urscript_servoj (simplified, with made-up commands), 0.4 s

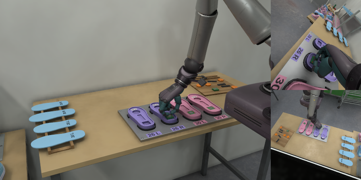R joints -44 46 -22 121 -81 -47 28, 351 253 34, 0 0 -100, 0 100 0, 0, tips 18 36 106, 19 58 107, 7 44 74, -10 40 66, -21 39 60. Torso joints 750. Base. Camera -457 739 555, 85 -35 -40, -38 -92 -1
servoj([-0.7687, 0.8041, -0.3819, 2.1133, -1.4098, -0.8195, 0.4974])
rq_move(254)
set_thumb([0.018, 0.036, 0.106])
set_index([0.019, 0.058, 0.107])
set_middle([0.007, 0.044, 0.074])
set_ring([-0.010, 0.040, 0.066])
set_little([-0.021, 0.039, 0.060])
set_torso([0.750])
set_base([0.000, 0.000, 0.0000])

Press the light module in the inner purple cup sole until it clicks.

servoj([-0.7660, 0.8240, -0.3750, 2.1070, -1.3904, -0.8202, 0.4797])
rq_move(253)
set_thumb([0.017, 0.036, 0.106])
set_index([0.018, 0.059, 0.108])
set_ring([-0.010, 0.040, 0.067])
set_little([-0.021, 0.039, 0.061])
